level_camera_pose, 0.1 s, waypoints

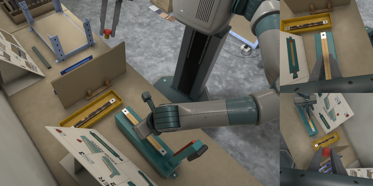R -105 485 598, -20 89 -42, -96 -26 -10, 28. L 12 756 371, -29 89 34, 76 0 65, 19. Base. Camera 862, 1 82 57, 100 -2 0
R474621400480589458404474490028 L503689343471589534576500565019 B500500500

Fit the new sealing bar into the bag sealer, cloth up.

R474621400481589459404474490000 L503690343470589534576500566000
